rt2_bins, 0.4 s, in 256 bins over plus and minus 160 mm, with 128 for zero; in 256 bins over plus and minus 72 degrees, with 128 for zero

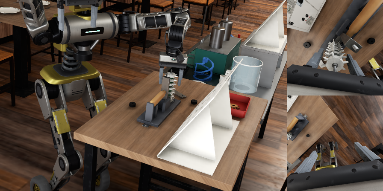R 444 -260 365, 0 0 -100, 0 -100 0, 110. L 506 145 105, 0 0 -100, -61 -79 0, 67. Base. Camera 1616 -908 741, -70 58 -42, 60 79 10

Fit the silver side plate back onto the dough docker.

0 128 128 128 128 128 128 0 128 128 137 128 128 128 102 128 128 128
